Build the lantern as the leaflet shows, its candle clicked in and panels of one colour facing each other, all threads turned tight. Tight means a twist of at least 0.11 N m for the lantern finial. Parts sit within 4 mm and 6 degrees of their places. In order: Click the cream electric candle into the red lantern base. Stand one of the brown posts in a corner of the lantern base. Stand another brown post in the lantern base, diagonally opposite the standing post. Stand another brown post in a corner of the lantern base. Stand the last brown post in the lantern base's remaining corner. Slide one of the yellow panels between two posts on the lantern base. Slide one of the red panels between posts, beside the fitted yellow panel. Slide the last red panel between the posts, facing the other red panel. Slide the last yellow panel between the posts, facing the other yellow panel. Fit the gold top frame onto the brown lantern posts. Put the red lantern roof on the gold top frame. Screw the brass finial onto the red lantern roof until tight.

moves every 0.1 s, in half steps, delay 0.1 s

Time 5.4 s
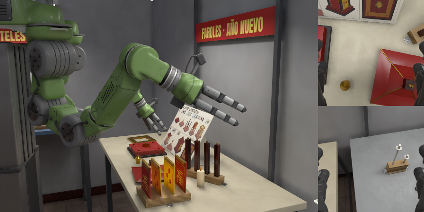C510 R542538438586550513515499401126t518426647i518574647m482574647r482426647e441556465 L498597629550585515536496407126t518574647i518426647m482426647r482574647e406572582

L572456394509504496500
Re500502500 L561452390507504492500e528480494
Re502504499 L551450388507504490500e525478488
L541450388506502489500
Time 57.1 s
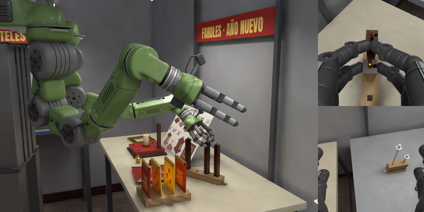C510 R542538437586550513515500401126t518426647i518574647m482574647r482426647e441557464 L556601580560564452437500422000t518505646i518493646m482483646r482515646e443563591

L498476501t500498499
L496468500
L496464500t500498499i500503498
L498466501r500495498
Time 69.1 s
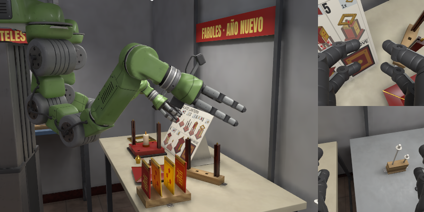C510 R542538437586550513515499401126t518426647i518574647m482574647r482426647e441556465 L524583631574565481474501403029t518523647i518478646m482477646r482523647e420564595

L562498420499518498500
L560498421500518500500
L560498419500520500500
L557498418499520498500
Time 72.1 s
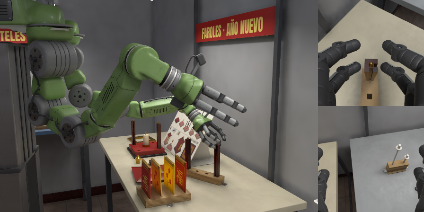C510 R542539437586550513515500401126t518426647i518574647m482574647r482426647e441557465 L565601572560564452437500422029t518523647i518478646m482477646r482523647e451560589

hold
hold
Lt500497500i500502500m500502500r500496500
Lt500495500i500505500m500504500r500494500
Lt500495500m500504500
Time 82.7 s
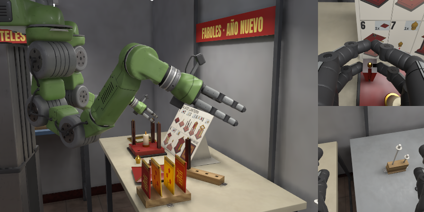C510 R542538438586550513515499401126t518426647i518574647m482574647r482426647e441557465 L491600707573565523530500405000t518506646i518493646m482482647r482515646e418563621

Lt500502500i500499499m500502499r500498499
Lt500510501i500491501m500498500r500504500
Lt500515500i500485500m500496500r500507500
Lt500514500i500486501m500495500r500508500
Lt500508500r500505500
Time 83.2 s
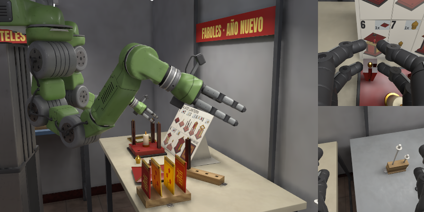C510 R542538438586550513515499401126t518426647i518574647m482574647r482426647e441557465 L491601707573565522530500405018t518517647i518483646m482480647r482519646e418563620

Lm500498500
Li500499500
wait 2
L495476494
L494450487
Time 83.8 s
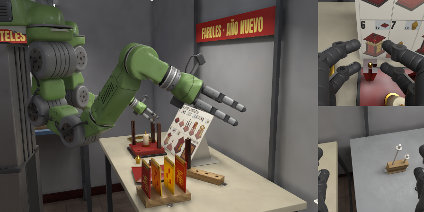C510 R542538438586550513515499401126t518426647i518574647m482574647r482426647e441557465 L491601707573565523530500405029t518522647i518478647m482477647r482523646e418563620

L497428475501500497500
L504418461501502497500
L510414447502506495500
L520414438501508493500
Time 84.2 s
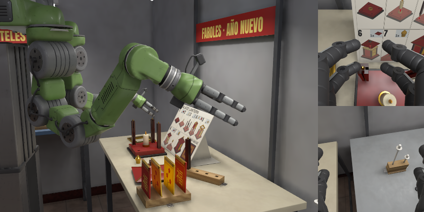C510 R542538438586550513515499401126t518426647i518574647m482574647r482426647e441557465 L491587702574564523530500404029t518522647i518478647m482477647r482523646e417561617

L526418433501508493500
L527422430500508491500
L529424429500508491500
L529424429501508493500
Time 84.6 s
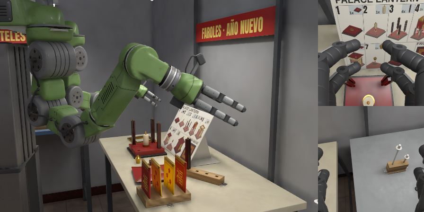C510 R542538438586550513515499401126t518426647i518574647m482574647r482426647e441557465 L496570688578559520525500403029t518522647i518478647m482477647r482523646e417559610

L530422427502508490500
L530424427500508491500
L528426432500508491500
L526430437501508493500
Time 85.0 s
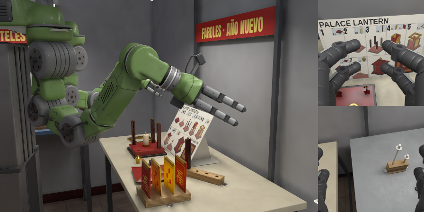C510 R542538438586550513515499401126t518426647i518574647m482574647r482426647e441557465 L503554673582555517520500402029t518522647i518478647m482477647r482523646e417556604

L522440443501508493500
L516450455
L508472474500504496500
L500490491499502498500
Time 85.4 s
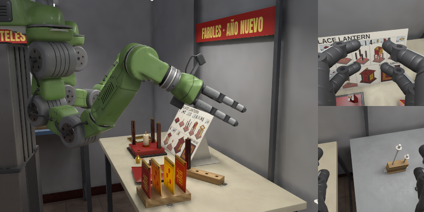C510 R542538437586550513515499401126t518426647i518574647m482574647r482426647e441557465 L508541661585551514516500401029t518522647i518478647m482477647r482523646e418553601

hold
L498498501
B500501501
B496508508
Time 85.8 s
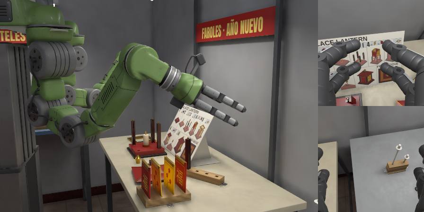C510 R542538438586550513515499401126t518426647i518574647m482574647r482426647e441557465 L508539660585550513515500401029t518522647i518478647m482477647r482523646e418553601

B488521520
B480534533
B475543543
B473547547
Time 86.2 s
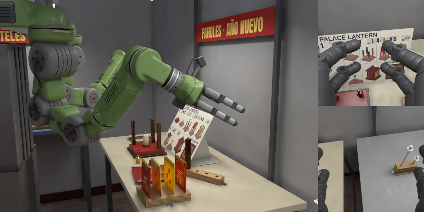C510 R543540450584551518521500402126t518426647i518574647m482574647r482426647e439557475 L498539670584551518520501402029t518522647i518478647m482477647r482523646e408553609

B474545545
B478538537
B486525525
R512510479503500501500 B494510511
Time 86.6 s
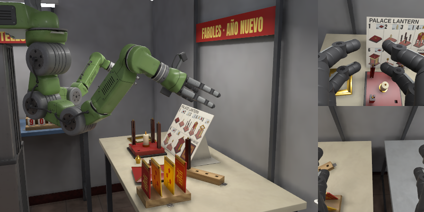C510 R534537492582550528533499406126t518426647i518574647m482574647r482426647e431557498 L460540705582550528533499406029t518522647i518478647m482477647r482523646e384553628

hold
hold
hold
hold
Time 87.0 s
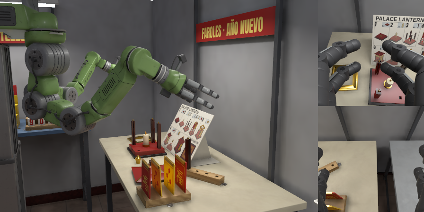C510 R535539493581550530535500406126t518426647i518574647m482574647r482426647e431557500 L458539704581550530534500406029t518522647i518478647m482477647r482523646e380553629

hold
hold
hold
hold
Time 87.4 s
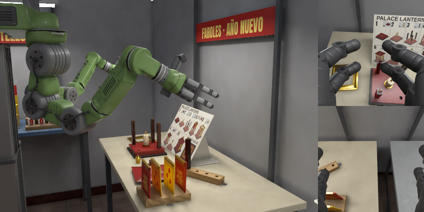C510 R534538495581550530535499406126t518426647i518574647m482574647r482426647e430557501 L456539706581550530535500406029t518522647i518478647m482477647r482523646e380553630

hold
R500512520501496502500
R496522548499492503500
R494530571499490503500
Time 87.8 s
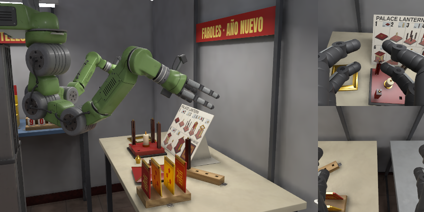C510 R535539496581550531536500407126t518426647i518574647m482574647r482426647e430557501 L457539705581550530535500406029t518522647i518478647m482477647r482523646e380553630

R492534583497488504500t500503500i500497500m500497500r500503500
R493538589497486504500t500508500i500492500m500492500r500508500
R496542590499484503500t500512500i500488500m500488500r500512500
R499542589500484504500t500510500i500489500m500489500r500511500
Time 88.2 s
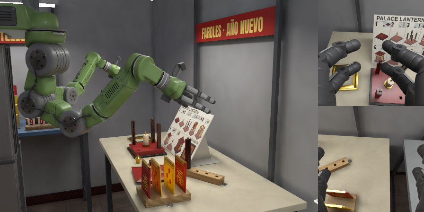C510 R534547514577553536543499410124t518430647i518570647m482570647r482430647e427560507 L457539706581550530535500406029t518522647i518478647m482477647r482523646e380553630

R497542588498484505500t500508500i500489500m500489500r500511500
R495542588497486504500t500506500i500489500m500489500r500511500
R495540588499486503500t500505500i500489500m500489500r500511500
R496540590499484503500t500506500i500489500m500489500r500511500
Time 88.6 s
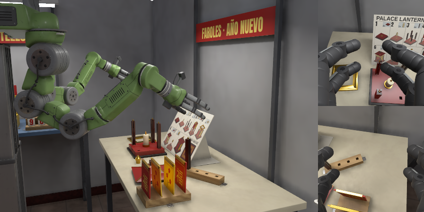C510 R533556533571556544553499415098t518442647i518556647m482556647r482444647e425563512 L457539706581550530535500406029t518522647i518478647m482477647r482523646e380553630

R496538590497484504500t500507500i500489500m500489500r500511500
R497540589498486505500t500508500i500489500m500489500r500511500
R497540588498486505500t500508500i500489500m500489500r500511500
R497542588497486504500t500509500i500488500m500488500r500512500e514514520 Le500498500
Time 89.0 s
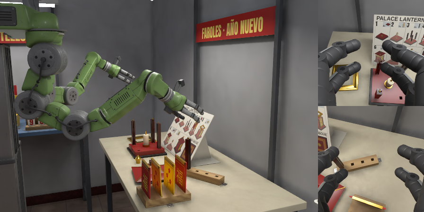C510 R533565553564559550562500421076t518450647i518543647m482543647r482457647e425565515 L457539706581550530535500406029t518522647i518478647m482477647r482523646e380553630

R497540588499484503500t500509500i500488500m500488500r500512500
R495540588499484503500t500508500i500487500m500487500r500513500
R496540586497486504500t500511500i500494500m500494500r500506500
R499542582497486504500t500512500i500494500m500494500r500506500
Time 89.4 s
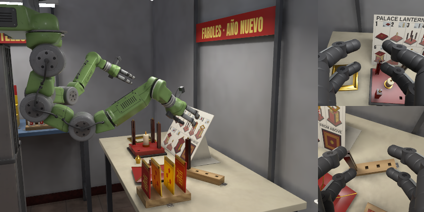C510 R532574573556562555570500429052t518461647i518529647m482529647r482471647e428567520 L457539706581550530535500406029t518522647i518478647m482477647r482523646e380552630

R500542575498486501500t500513500
R502544561498490501500t500505498i500490497m500490497r500510497
R502540547498492501500t500521492i500468486m500468486r500532486
R504536531t500504499i500495499m500495499r500505499
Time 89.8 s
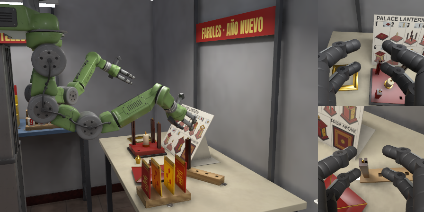C510 R532584589550564558576500435031t518475647i518522647m482522647r482478647e432567525 L457539706581550530535500406029t518522647i518478647m482477647r482523646e380552630

R505530520t500516495i500484493m500484493r500516493
R502516508t500492504i500518507m500516506r500484506
R498504501
Rm500515505r500485505
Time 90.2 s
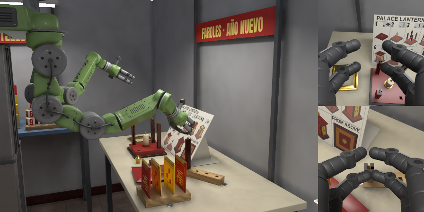C510 R533591595548564559578500437003t518487643i518506641m482507642r482493642e434568527 L457539706581550530535500406029t518522647i518478647m482477647r482523646e380552630

hold
hold
Ri500501500
R500498496
hold
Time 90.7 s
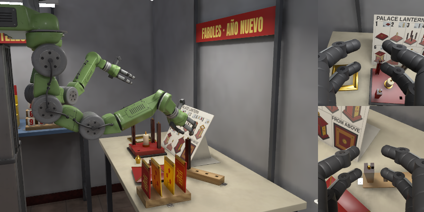C510 R533591595549564559578499437029t518477647i518522647m482522647r482478647e434568527 L457539706581550530535500406029t518522647i518478647m482477647r482523646e380552630

hold
hold
R500514504e501492502 Le497492495
R501530513501500502500e504494505
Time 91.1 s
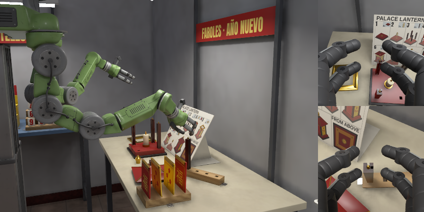C510 R533591594549564559577499437029t518477647i518522647m482522647r482478647e434568527 L457539706581550530535500406029t518522647i518478647m482477647r482523646e380552630

R505538515
R506540513
R507532510
R503524507
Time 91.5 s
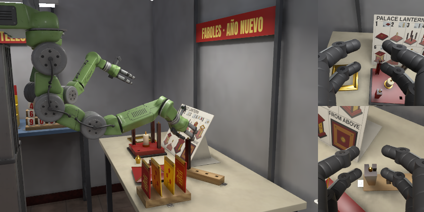C510 R534599598548565559578500437029t518477647i518522647m482522647r482478647e435568528 L457539706581550530535500406029t518522647i518478647m482477647r482523646e380551629

R501512502
hold
hold
Rt500503500i500496500m500497500r500503500
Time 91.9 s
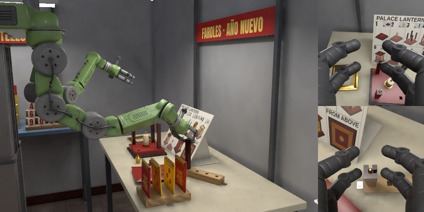C510 R535601599548565559578500437029t518477647i518522647m482522647r482478647e435568529 L457539706581550530535500406029t518522647i518478647m482477647r482523646e380551629

Rt500505500i500494500m500495500r500505500
Rt500505500m500495500r500505500
Rt500505500i500494500m500495500r500505500
Rt500505500i500494500m500495500r500505500
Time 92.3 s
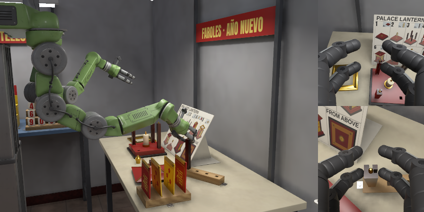C510 R535601599548565559578500437019t518482647i518517647m482518647r482482647e435569529 L457539706581550530535500406029t518522647i518478647m482477647r482523646e380551629

Rt500505500i500494500m500495500r500506500
Rt500505500i500494500m500500499r500501500
Rt500505500i500494499m500500499r500500499
Rt500505500i500494500
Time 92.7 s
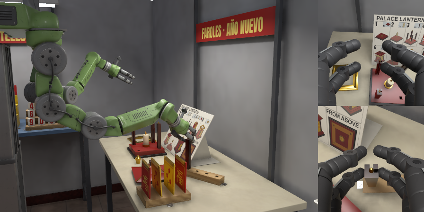C510 R535601599548565559578500437006t518488647i518511647m482517647r482483648e435568528 L457539706581550530535500406029t518522647i518478647m482477647r482523646e380551629

Rt500505500i500494500
Rt500505500i500496500
Rt500502498i500495497m500494498r500506498
R497496499t500503498i500494497m500493498r500508498
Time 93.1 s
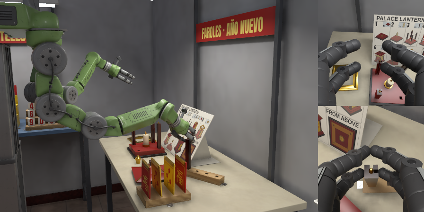C510 R535601599548565559578500437000t518493647i518506648m482517647r482483647e435569529 L457539706581550530535500406029t518522647i518478647m482477647r482523646e380551629

R497492499t500502498i500496497m500494498r500506498
R499484498
R499474498
R499466498
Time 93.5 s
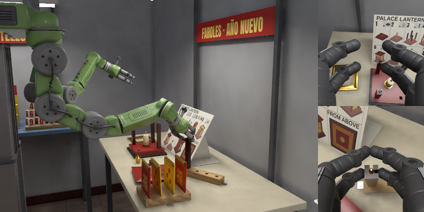C510 R535599599548565559578500437000t518493646i518506646m482516646r482484647e435568529 L457539706581550530535500406029t518522647i518478647m482477647r482523646e380551629

R496466497
R498466496
R499478498
hold
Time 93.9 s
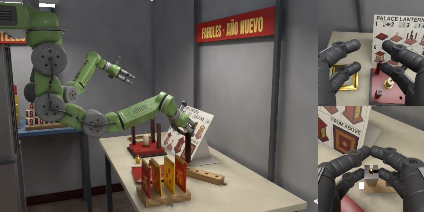C510 R535593599548564559577500437000t518493646i518506646m482516646r482484646e436566529 L457539706581550530535500406029t518522647i518478647m482477647r482523646e380551629

hold
hold
hold
hold
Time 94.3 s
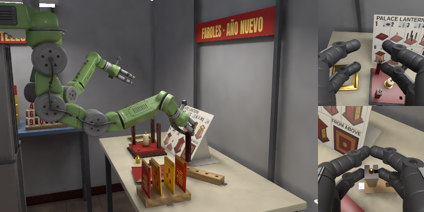C510 R535592599548565559578500437000t518493646i518506646m482516646r482484646e436566529 L457539706581550530535500406029t518522647i518478647m482477647r482523646e380551629

hold
hold
hold
hold
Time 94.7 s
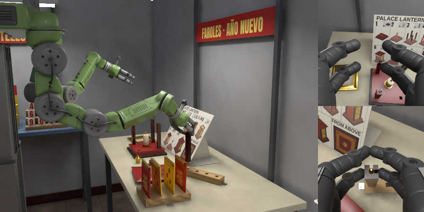C510 R535592599548565559578500437000t518493646i518506646m482516646r482484646e436566529 L457539706581550530535500406029t518522647i518478647m482477647r482523646e380551629

hold
hold
hold
hold
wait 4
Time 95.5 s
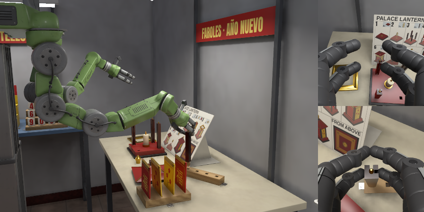C510 R535592599548565559578500437000t518493646i518506646m482516646r482484646e436566529 L457539706581550530535500406029t518522647i518478647m482477647r482523646e380551629

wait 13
Rt500501499
hold
hold
Rt500502499
hold
hold
hold
hold
hold
hold
hold
R488482508
R476468520500498500500
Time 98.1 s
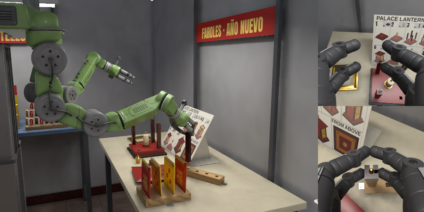C510 R535592599548565559578500437000t518492646i518506646m482516646r482484646e436566529 L457539706581550530535500406029t518522647i518478647m482477647r482523646e380551629

R459466539500488500500
R446476554500476500500
R437484564502470499500
R433490569502468499500
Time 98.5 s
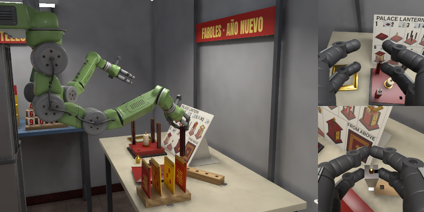C510 R527587607543565563583500444000t518492646i518506646m482516646r482484646e435565531 L457539706581550530535500406029t518522647i518478647m482477647r482523646e380551629

R431494570500468500500
R431496570501468502500
R431496570501466502500
R432496571500466500500
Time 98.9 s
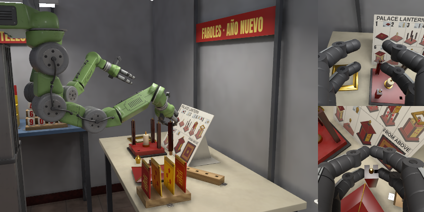C510 R512585623527564571593500464000t518492646i518506646m482516646r482484646e434564535 L457539706581550530535500406029t518522647i518478647m482477647r482523646e380551629

R430494572500466500500
R429494570501468502500
R431496570501468502500
R433496569502468499500
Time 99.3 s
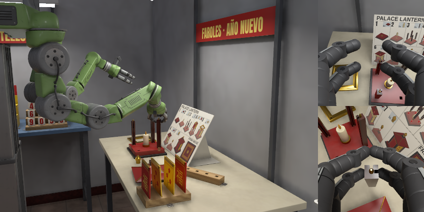C510 R497585639509565576599500488000t518492646i518506646m482516646r482484646e435561541 L457539706581550530535500406029t518522647i518478647m482477647r482523646e380551629

R432496571502466499500
R431498570500466500500
R435498568500470500500
R439504564500472500500
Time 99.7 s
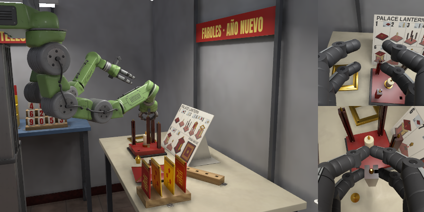C510 R482585654491565576599500512000t518492646i518506646m482516646r482484646e437557550 L457539706581550530535500406029t518522647i518478647m482477647r482523646e380551629

R448512553501476502500
R458518542501482502500
R472524524502490499500
R484526512
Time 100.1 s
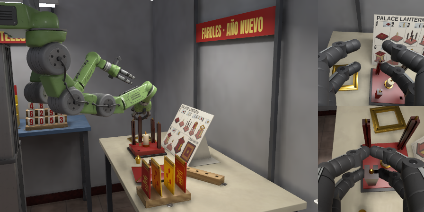C510 R470588667477565573596501529000t518492646i518506646m482516646r482484646e438553559 L457540706581550530535500406029t518522647i518478647m482477647r482523646e380551629

R492518502
hold
hold
hold
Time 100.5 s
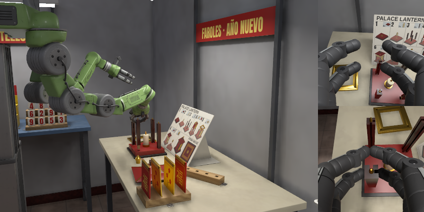C510 R468592669476564573595500531000t518492646i518506646m482516646r482484646e438554560 L457539706581550530535500406029t518522647i518478647m482477647r482523646e380551629

hold
hold
hold
hold
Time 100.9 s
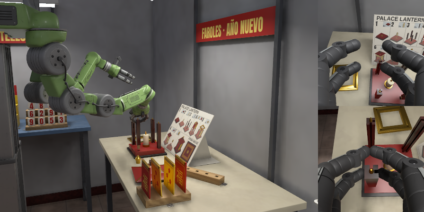C510 R468592669476564573595500531000t518492646i518506646m482516646r482484646e438554560 L457539706581550530535500406029t518522647i518478647m482477647r482523646e380551629

hold
hold
hold
R499498498
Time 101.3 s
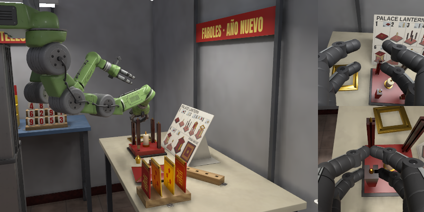C510 R468591669476564573595500531000t518492646i518506646m482516646r482484646e438554560 L457539706581550530535500406029t518522647i518478647m482477647r482523646e380551629

hold
hold
hold
hold
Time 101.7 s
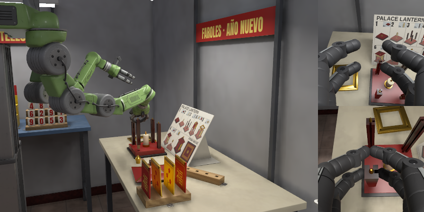C510 R468591669476564573595500531000t518492646i518506646m482516646r482484646e438554560 L457539706581550530535500406029t518522647i518478647m482477647r482523646e380551629

hold
hold
hold
hold
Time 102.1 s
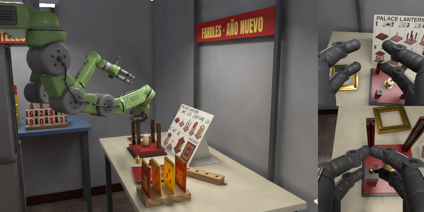C510 R468591669476564573595500531000t518492646i518506646m482516646r482484646e438554560 L457539706581550530535500406029t518522647i518478647m482477647r482523646e380551629

hold
hold
hold
hold
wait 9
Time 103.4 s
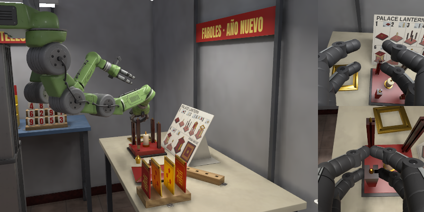C510 R468591669476564573595500531000t518492646i518506646m482516646r482484646e438554560 L457539706581550530535500406029t518522647i518478647m482477647r482523646e380551629

R498500496
R499504498
R499506498
R499504498
R498504496
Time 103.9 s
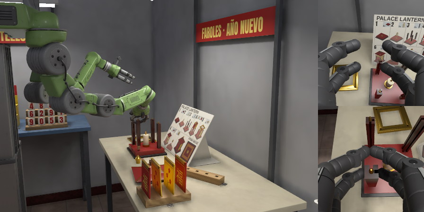C510 R468593669476564573595500531000t518492646i518506646m482516646r482484646e438554560 L457539706581550530535500406029t518522647i518478647m482477647r482523646e380551629

hold
R496500497
hold
R498498496
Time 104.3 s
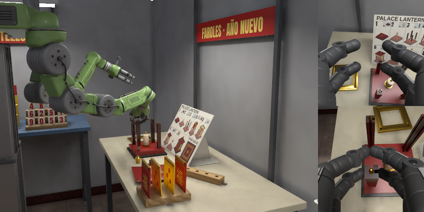C510 R468593669476564573595500531000t518492646i518506646m482516646r482484646e438554560 L457539706581550530535500406029t518522647i518478647m482477647r482523646e380551629

hold
hold
hold
hold
